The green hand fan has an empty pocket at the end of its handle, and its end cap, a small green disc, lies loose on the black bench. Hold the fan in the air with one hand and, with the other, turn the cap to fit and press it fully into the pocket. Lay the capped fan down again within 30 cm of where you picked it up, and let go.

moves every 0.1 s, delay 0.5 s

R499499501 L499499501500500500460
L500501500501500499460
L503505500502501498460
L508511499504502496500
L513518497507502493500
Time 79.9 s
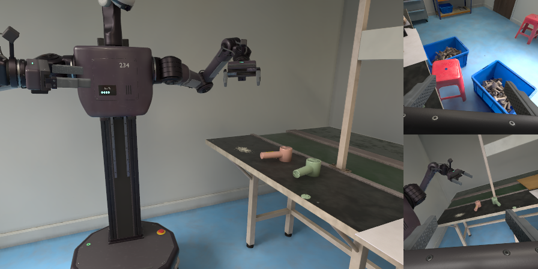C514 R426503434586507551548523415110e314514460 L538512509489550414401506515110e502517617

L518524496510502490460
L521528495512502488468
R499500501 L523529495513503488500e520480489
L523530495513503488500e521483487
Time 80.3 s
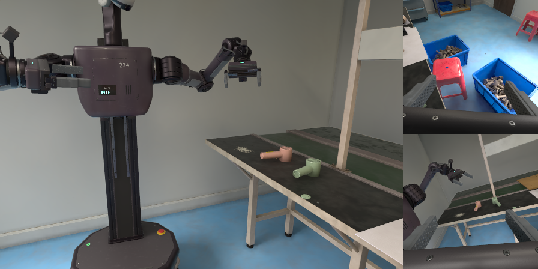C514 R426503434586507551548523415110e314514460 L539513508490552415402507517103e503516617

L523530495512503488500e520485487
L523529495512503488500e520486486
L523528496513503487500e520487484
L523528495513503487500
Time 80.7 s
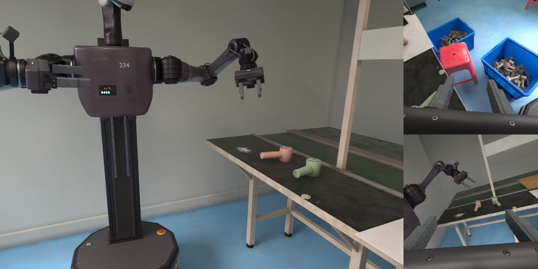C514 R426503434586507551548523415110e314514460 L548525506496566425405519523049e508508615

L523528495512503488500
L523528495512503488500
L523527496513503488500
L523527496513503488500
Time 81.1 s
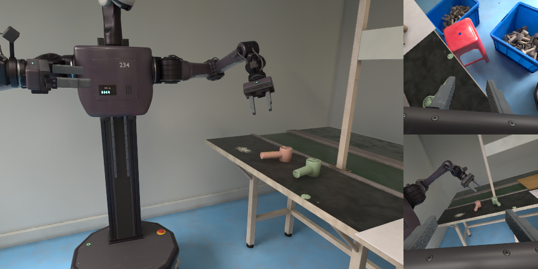C514 R426503434586507551548523415110e314514461 L559539503505579439411531533049e517501609

L523527495512503487500
L524527495512503487500
L524526495512503488500
L523526495512503488500
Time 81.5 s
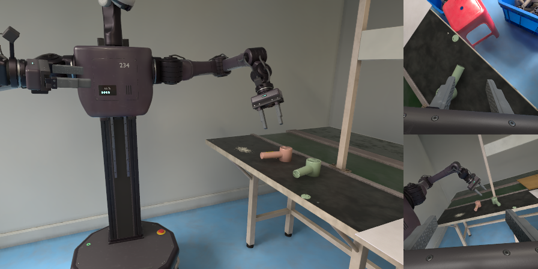C514 R426503434586507551548523415110e314514461 L570552500518587454419540544049e525497600

L523526495512503487500
L522524495512502488500
L519521496511502490500
L516517497508502491500
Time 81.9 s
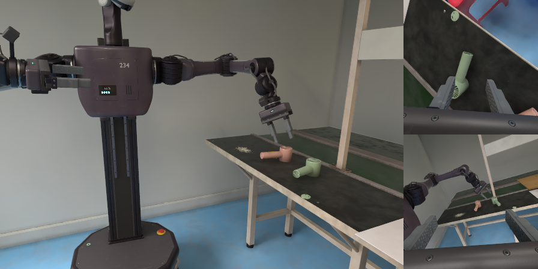C514 R426503434586507551548523415110e314514461 L581564498533590470430544556049e532495590

L510510499505502494500
hold
hold
hold
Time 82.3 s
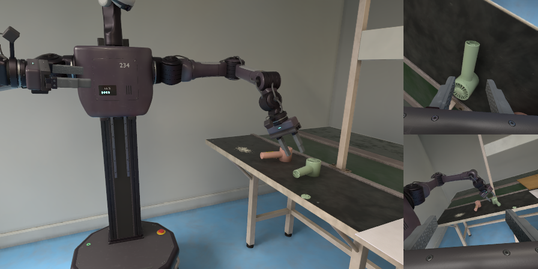C514 R426503434586507551548523415110e314514461 L591576495547587485441544567049e538498578

hold
hold
hold
L498498500
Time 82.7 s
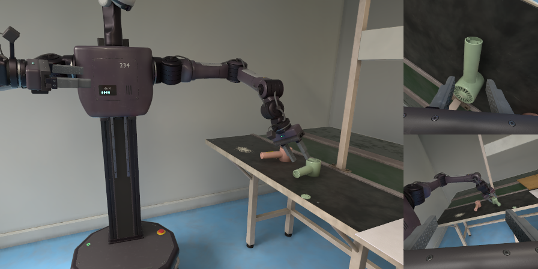C514 R426503434586507551548523415110e314514461 L595580495553584489445544571049e540501572

hold
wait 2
L501502500
L504506500
L508511500
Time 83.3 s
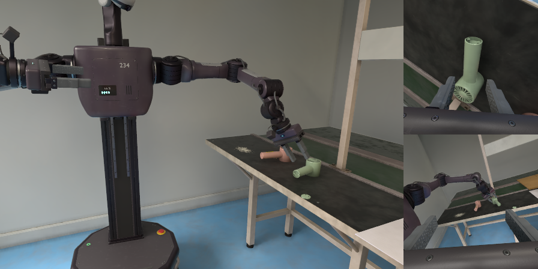C514 R426503434586507551548523416110e314514461 L595580495553584489445544571049e540501572

L511515499
L512517499500499499500
L511517499
L508513500
L505509500
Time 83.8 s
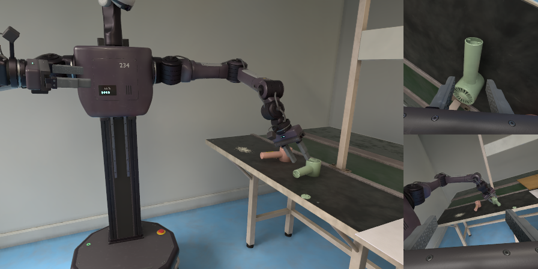C514 R426503434586507551548523415110e314514461 L596581494553584489445544571049e540501572

L502504500
hold
L499498500
L499498500500500500460
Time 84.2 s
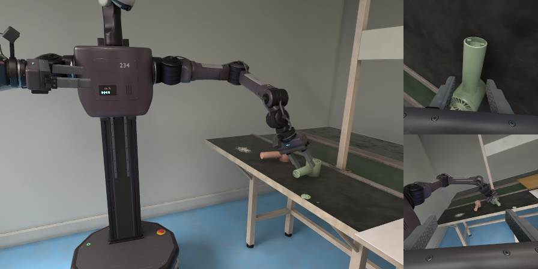C514 R426503434586507551548523415110e314514461 L601589494554584490445544571049e541503568

L499498501500500500460
L499498501500500500460
hold
L499499500499500500460
L499499500499500500468
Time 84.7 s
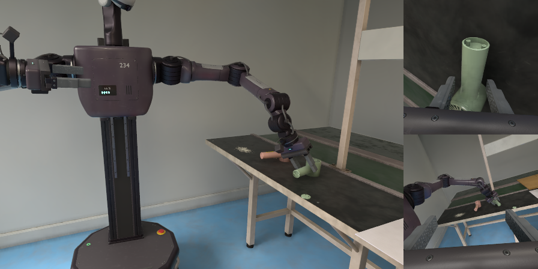C514 R426503434586507551548523416110e314514461 L603592493554584490445544571049e541504566

hold
hold
hold
hold
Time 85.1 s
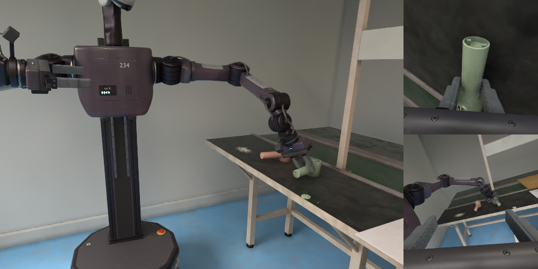C514 R426503434586507551548523415110e314514461 L603592493553584490445544571029e541504566

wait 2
L498496501
L496492500500500501500
L491485497499500504500
R499500501500500500460 L485480496498499507500
R501502502500500500460 L477477494496499511500
R506504504500501501460 L469477491495499515500
R513510506500502502500 L465482489495499517500
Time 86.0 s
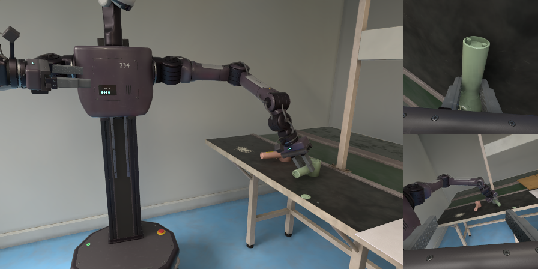C514 R426503434586507551548523416110e314514461 L603591493553584489445544571028e541504567

R519515507500503502500 L462487488494499517500
R525519508500504503500 L460492487494499517500
R528521510501504504500 L459495487494499518500
R529522510501505504460 L459496486494499518500
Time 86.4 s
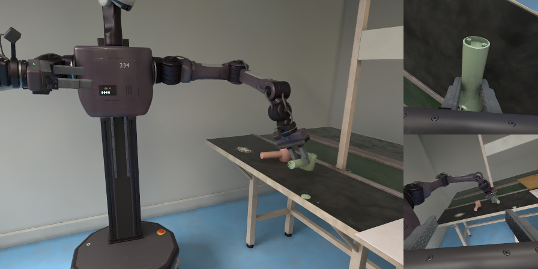C514 R427504434586507551548523415110e314515460 L595583491541590486438539568028e541502568

R529522510500505504468 L459497487494499517500
R528521510500504504500 L458496487494499517500
R528521510501504504500 L459496487494498517500
R529522510501505504500 L459496487494499518500
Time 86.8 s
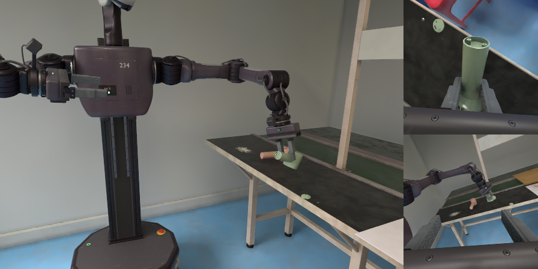C514 R437511437588511547543525413090e317518459 L578578486517596479428527564028e541501569

R529522510500505504500 L459495487494499518500
R528522510500504504500 L459494487494499517500
R528522511500504504500 L460495488494499517500
R529522510500505504500 L460495488493499517500
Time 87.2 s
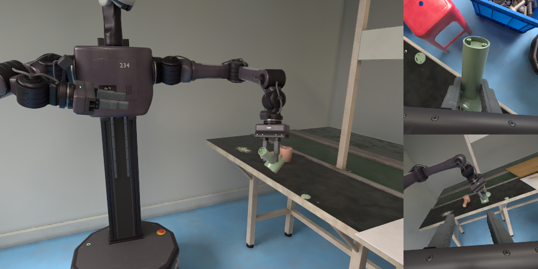C514 R450521441589516542536529411051e323522457 L560577480492595470422512561028e541501569

R529522510501505504500 L460494487493498517500
R528521510501504504500 L460494488494499517500
R528521510500504504500 L460493488494499518500
R528522510500505504500 L460493487494499518500
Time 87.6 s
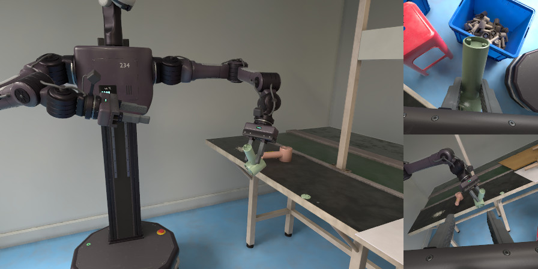C514 R464531445591522536528532409051e331527454 L542576474468587462419496559028e540501570

R528521510500505504500 L461494488494499517500
R528521509500504504500 L462493488494498516500
R526520509501504503500 L465493489494498516500
R521516508501504503500 L470494491495499514500
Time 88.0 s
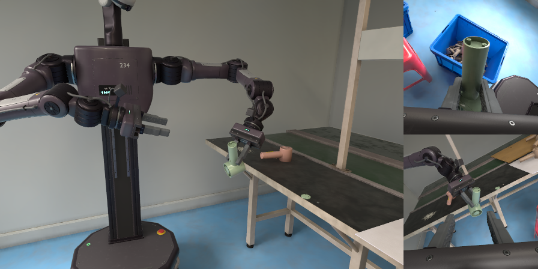C514 R478541450591527530520534408051e341531453 L525573468447571454422480559028e540501571

R516512507500503503500 L477496493496499510500
R508506503 L487497496498499505500
R501501501
hold
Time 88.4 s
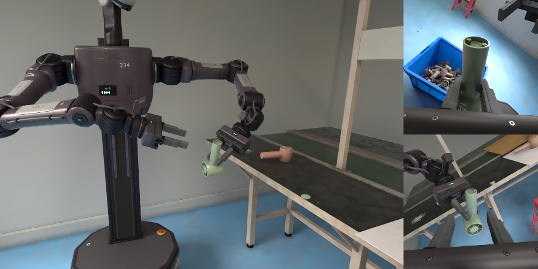C514 R491551453591533525512536407051e352535452 L508571462432551447428465559028e540502571

hold
R499499501
L499499501
hold
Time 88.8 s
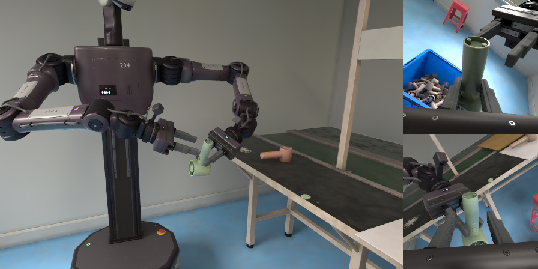C514 R497556455591535522508536407051e359537453 L500570460427539445432458560028e541504569

R498498502
hold
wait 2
R502500501
R505502502
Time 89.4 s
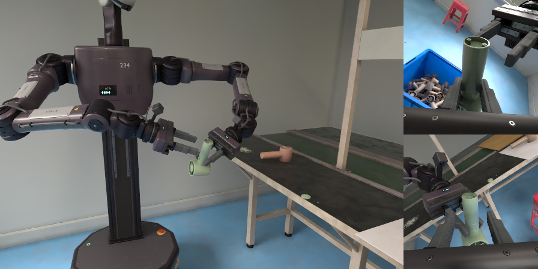C514 R497556455591535522508536407051e359537453 L500570460427540445432458560028e541504569

R510503503500501499500
R514504503
R516505505501501500500
R515505504
R511504504
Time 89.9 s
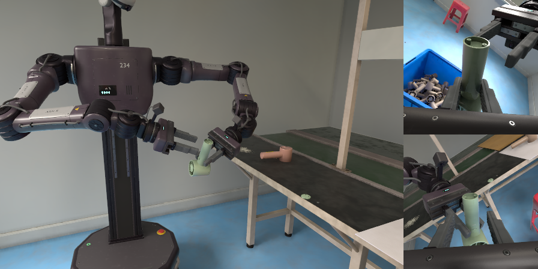C514 R498556456591535522508536407051e360537453 L500570460427540445432458560028e541504569

R507503503
R503501502
hold
R499499500
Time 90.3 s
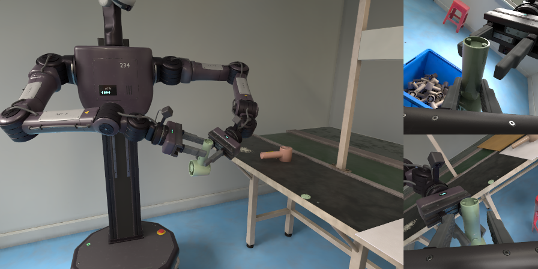C514 R505558457591535521507537407051e365538453 L500570460427540445432458560028e541504569

R499499500500500500460
R499499500500500500460
R498499501500500500460
R498499501500500499460
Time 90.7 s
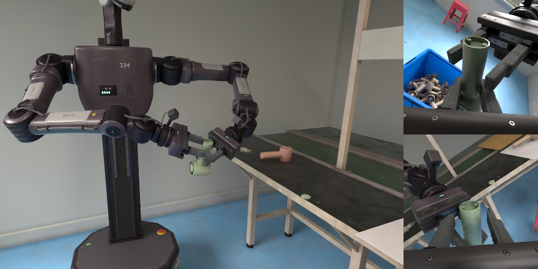C514 R508560458592535521507537407051e369539454 L500570460427540445432458560028e541504569

R499499500500500499469
hold
hold
L499499501499500501500
hold
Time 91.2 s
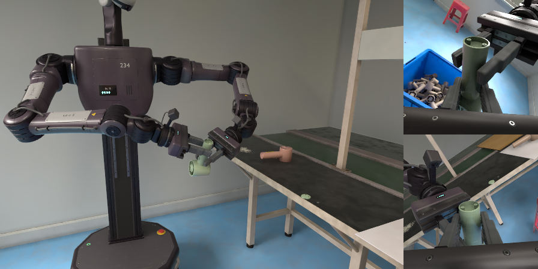C514 R508560458592535520507537407029e369539454 L500570460427540445432458560028e541504569

hold
hold
hold
hold
R498498500
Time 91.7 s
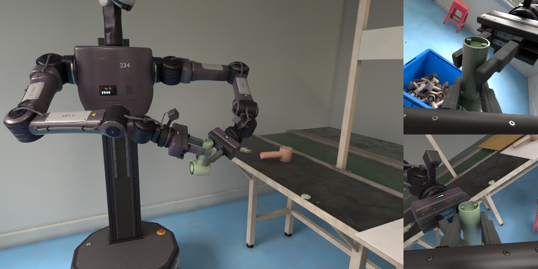C514 R508560458592535521507537407029e369539454 L500570460427540444432458560028e541504569

hold
hold
R498498500500500500500 L499499501500501500521
hold
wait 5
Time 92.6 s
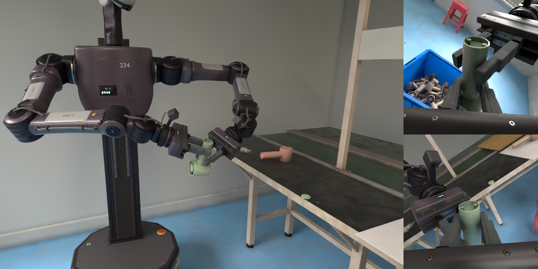C514 R508560458592535520506537407029e369539454 L500570460427540445432459561028e541504569

L502497503
L506495506
L514493509500499499500
L523493510501498498497
L533495507503495495500
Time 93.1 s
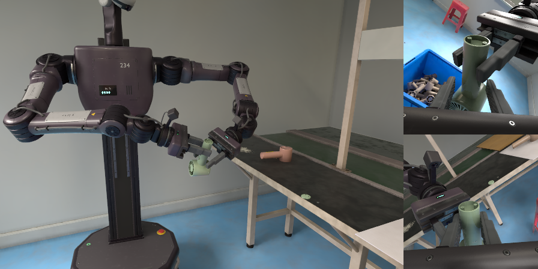C514 R508560457592535520507537407029e369538454 L500570460426539445432458561049e541504569

L539499502505493493500
R498499501499500500500 L544504497506492491500
R498499501497500501500 L547507493506490489500
R498499501495501502500 L549508491507489488500
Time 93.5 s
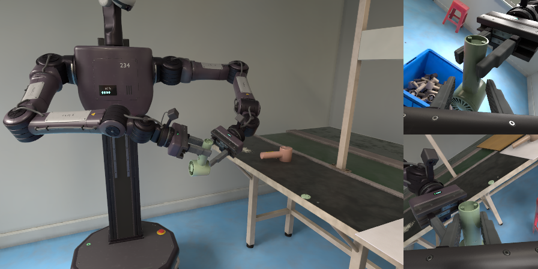C514 R508560457592535520507537407029e369538454 L504568462427540445432459560049e540502571

R497499502494501502500 L549508492508489488500
R497499503492501503500 L549508492508489488500
R497499503491501504500 L549507492507489488500
R497499503490501504500 L549507492507489488500
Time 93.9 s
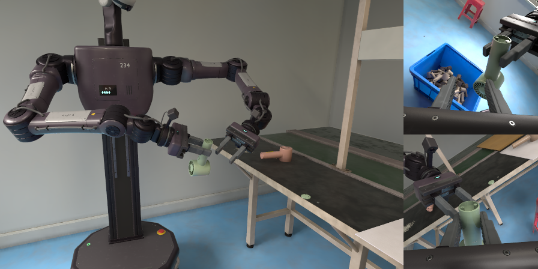C514 R508560458591535520507537407029e369538454 L521568463437550441423462551046e539500573

R497499503490501504500 L549508493507489488500
R496499503490501504500 L548508493507490488500
R496499502490501503500 L546510494507490489500
R496499503490501503500 L541513494506491490500
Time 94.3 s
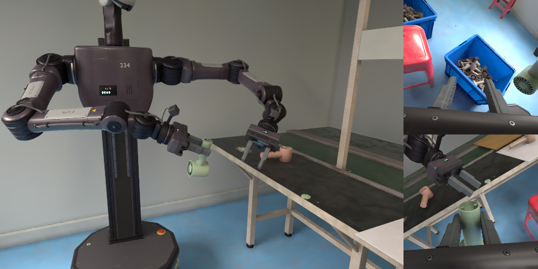C514 R507560458590540515504528404029e369536453 L544572459458567439410473533046e541502569

R497499503490502504500 L536515495505493492500
R497498503491502504500 L529515496504494494500e499505475
R497498502491501504500 L520513497502496495500
R497498502492500503500 L510506499
